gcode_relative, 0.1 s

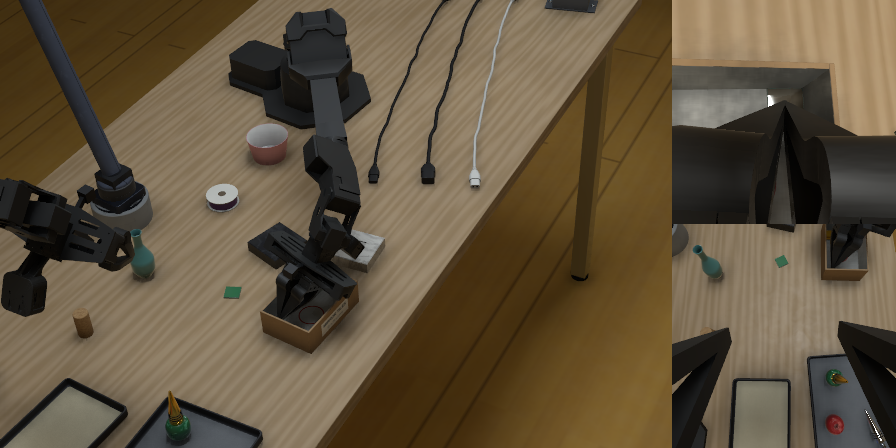R 311 -272 1074, -6 58 -81, 99 12 2, 66. L 401 -56 826, -21 -53 -83, -98 7 20, 0. Camera 1248 -934 2006, -49 59 -64, 80 59 -7

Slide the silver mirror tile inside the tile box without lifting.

T2 G91 G1 X-0.9 Y-2.3 Z-2.3 A-0.1 B0.2 C-0.1 S0.0
